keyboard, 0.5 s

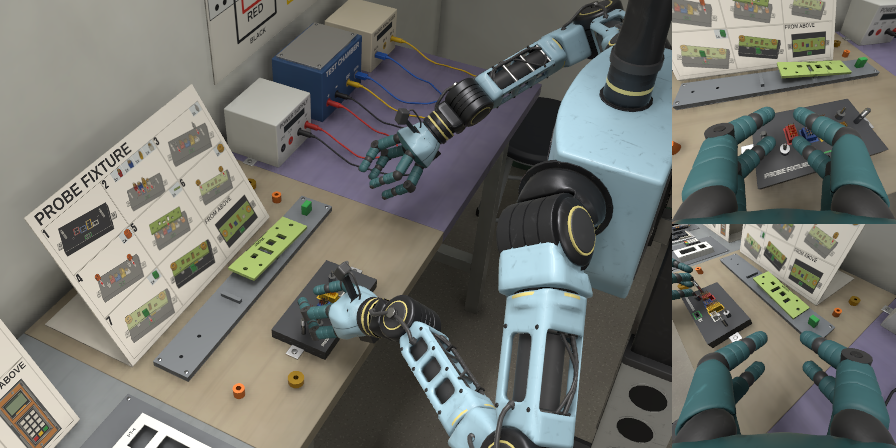R 73 967 1200, -76 57 -29, -36 0 93, 33, tips 19 -25 131, 19 24 131, -19 29 129, -19 -30 129. L -34 1007 918, -63 49 60, 69 -1 73, 18, tips 19 17 131, 19 -17 131, -19 -17 131, -19 17 131. Base. Camera 1080, 0 67 74, 100 0 0

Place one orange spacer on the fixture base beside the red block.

R> x1 L> a66 r22 s64 k2 e2 l2 x1
